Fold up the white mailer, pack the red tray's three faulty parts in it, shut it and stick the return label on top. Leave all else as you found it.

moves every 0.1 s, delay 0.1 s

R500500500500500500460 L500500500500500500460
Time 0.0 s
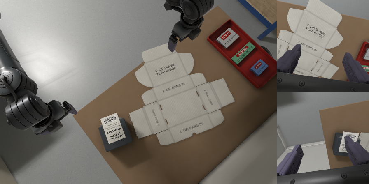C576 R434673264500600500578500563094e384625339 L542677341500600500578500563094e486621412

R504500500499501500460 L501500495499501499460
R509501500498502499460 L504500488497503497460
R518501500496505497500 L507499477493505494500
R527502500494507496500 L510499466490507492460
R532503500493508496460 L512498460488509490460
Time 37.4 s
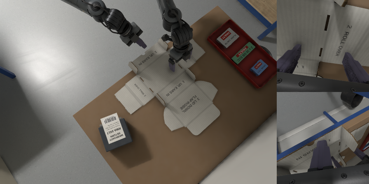C576 R509729363561577483569458558000e395678412 L553733340516597483577498564094e513673435

R509531507 L500509499
R509526500 L500509501
R508520494 L499511502501499500500
R509512491 L499512503
R508499491
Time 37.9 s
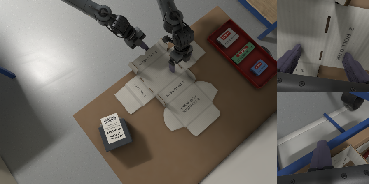C576 R514743365562577483569458558000e399678411 L553735340513598484577500563094e513672433

R504488494
R502480495
R504474494
R507470491 L499512503
R510469488
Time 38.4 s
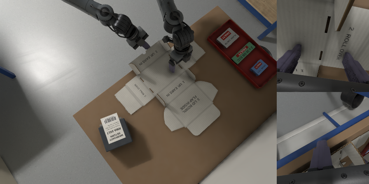C576 R517735362561577483569458558000e402678410 L553735340513598484577500564094e513672432

R513472484
R514477483
R514483483 L499512503500499497500
R512488485 L499512503498499496500
R506495490 L498512505494500492500
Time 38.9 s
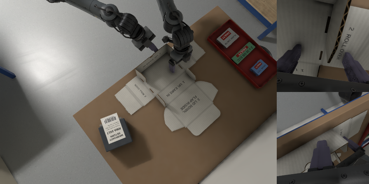C576 R524723354561577483569458558000e409679406 L553735340515597482577500564094e513672433

L498511506490500489500
L497511507488500488500
L496511508489500488500
L495511508493500491500
L495512508497500495500
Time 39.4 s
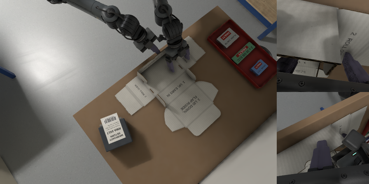C576 R525722352561577483569457558000e411679404 L553734340532586461577500564094e512677447

hold
hold
R494497500498500502540
R489493498497499506540
R482488495496498511540
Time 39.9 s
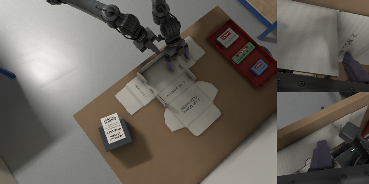C576 R524721351560578482570460559000e411679404 L553733340535584459577500564094e512678450

R479484489496498514540
R483486479497498514533
R492490468498499513500
R499494459499499513500
R502496453499499513500
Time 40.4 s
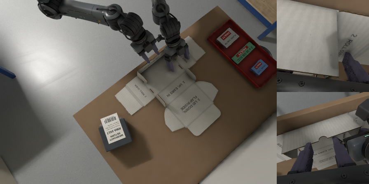C576 R518713338540589478575481563046e411680386 L553733340535584459577500564094e512678450

R504496452500499512500
R505497452501499511500
R506499453502499509500
R507501453502500507500
R509503454504500505500
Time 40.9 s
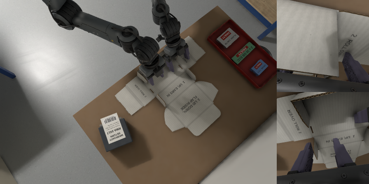C576 R521712311522595480576496565046e430673369 L553733340535584459577500564094e512678450

R511506456505500503500
R511512465505499501500
R508518475504500500500
R505524486
R504526494501500500500
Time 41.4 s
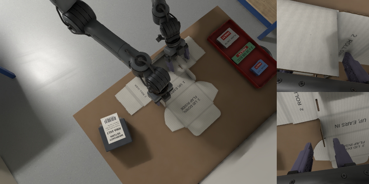C576 R528717291518598489576493565046e447659356 L553733340535584459577500564094e512678450

R502522499
R501514501
R499508502
hold
hold
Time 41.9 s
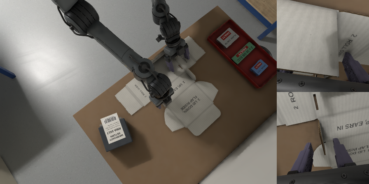C576 R530725289519598489576493565046e451654353 L553733340535584459576500564094e512678450

hold
hold
R497502502
R496502503
R496502503
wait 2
R498501502500500500460
R498502502500500500460
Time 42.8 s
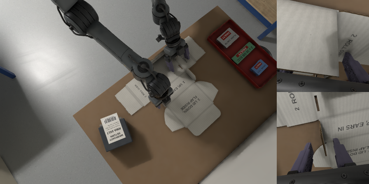C576 R529725290519598489576493565046e450655353 L553733340535584459576500564094e512678450

R498502502500500500460
hold
hold
R498501502500500500463
hold
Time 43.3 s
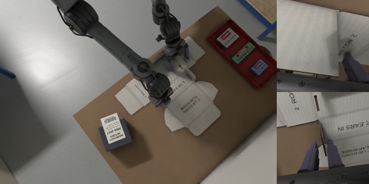C576 R529726290519598489576493565015e450655354 L553733340535584459576500564094e512678450

hold
hold
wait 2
R497501503498500500500
R497499504494500499500
R497498506490500497500
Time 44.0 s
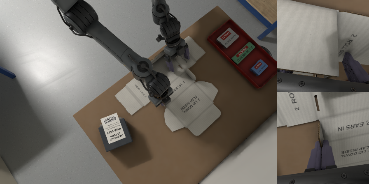C576 R529725290519597487576494565005e449656354 L553733340535584459576500564094e512678450

R497497507486501496500
R495498509484501497500
R494499510483501496500
R495501510484502496500
R495504510484502496500
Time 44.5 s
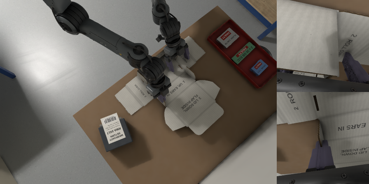C576 R528722293525589461577506563002e437667360 L553733340535584459577500564094e512678450

R494506511485504496500
R493509513487506497500
R491512516491509500500
R488514519496514502500
R485517523502518502500
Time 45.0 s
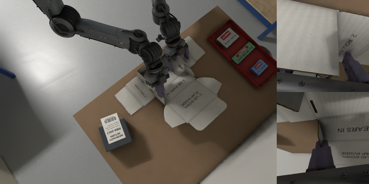C576 R527721297524572435582520553002e431669359 L553733340535584459577500564094e512678450

R484520526506518500500
R483524528510516496500
R482528530515513492500
R481532530518509490500
R482534525518505489500
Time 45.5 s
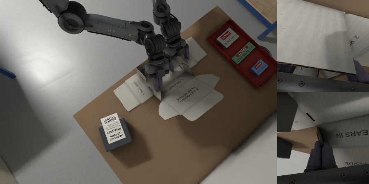C576 R523722304511572431594515531007e437668363 L553733340534585460577500564094e512678450

R483532515516504491500
R486530507513502495500
R499500501499499501500 L497502503500500500500
hold
hold
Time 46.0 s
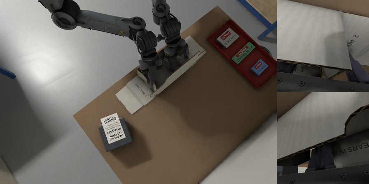C576 R519728313516578439596502528003e430673368 L552733340533586460577500564094e512678449

hold
hold
hold
hold
R501500499 L499507503
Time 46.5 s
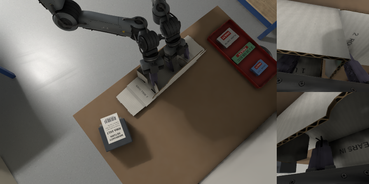C576 R520726312516578440596503529002e431672368 L552732340534585459577501564094e512678449

R500501499 L499509503502500499500
R500503500 L499511504502499499500
R500504500 L498514505502498499500
R499504500 L498516506502498499500
R498504500 L497518506502498498500
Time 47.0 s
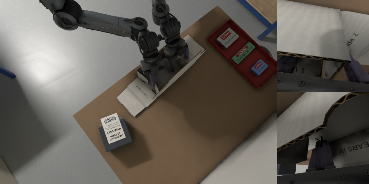C576 R521728312517578440596502529002e431672368 L553733340534585461576500565094e512677449

R498503501 L497518507
R498502501 L496518507
L496518507
hold
L496518507501499497500
hold
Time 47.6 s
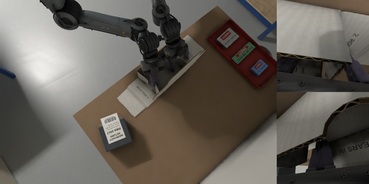C576 R521729312517578440596501529002e431673369 L553734340534586462575499566094e512677448

hold
L497516506499499496500
L498515506498499495500
L499512504497498493500
R497501501 L501509503495498492500
L501508503494498492500
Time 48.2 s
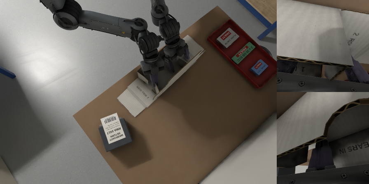C576 R521729312517578440596501529002e431673369 L554733340537584461574498567094e513677448

R496503501498501499500 L500508503495499494500
R496504502 L499510502496499496500
R496504502497500498500 L499512502
R496504502497500498500 L498513502498500497500
R496505502498500498500 L498513503
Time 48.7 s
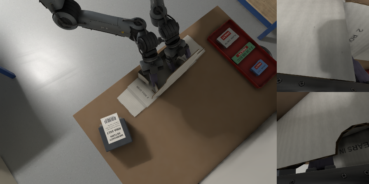C576 R521729312519575437596499529002e430673370 L556733338542580458573498568094e514677448

L497512504
R497504502499501500500 L497512504
hold
L497512505
hold
hold
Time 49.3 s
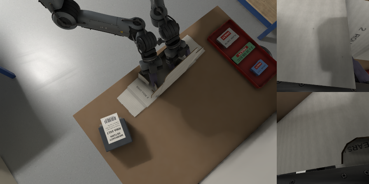C576 R520729312520574436596499529002e429674370 L556733337542580457573498568094e514677448

L497512505499500498460
L497512505499500498460
L497512505500500498460
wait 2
L497512506500499497460
L499512508500499497460
L499512508500499498460
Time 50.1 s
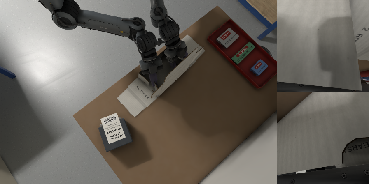C576 R520729312520574436596499529002e429674370 L555733337542580457574498568059e514677448

L499512509500499498460
L499512508500500498470
hold
R497504501
L496511505
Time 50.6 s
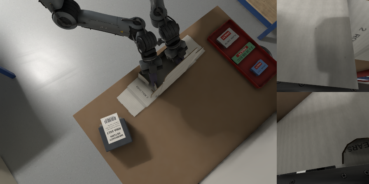C576 R520729312520574436596499528002e429674370 L556733337542580458572498569007e514677447

R497503501
R495502503 L494510506
R492502507500501500500 L491510509499504497500
R488502512500503500500 L488510512499505497500
R486502515500504500500 L487510514499506497500
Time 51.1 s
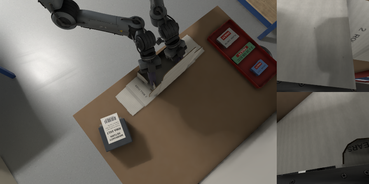C576 R518729314519574436596499527002e428674371 L555733338541580457573499568007e513677449

R487502516500504500500 L488510514499506497500
R488502514500503500500 L489511513499505497500
R491502510500502500500 L491511511
R495502506 L494512508
L496512506499502497500
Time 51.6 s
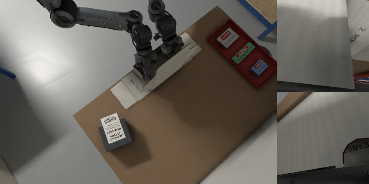C576 R513729320515574435598499521002e426675373 L551733342539580455577499564007e512678455

hold
hold
R498502503500500500515
L496513506
hold
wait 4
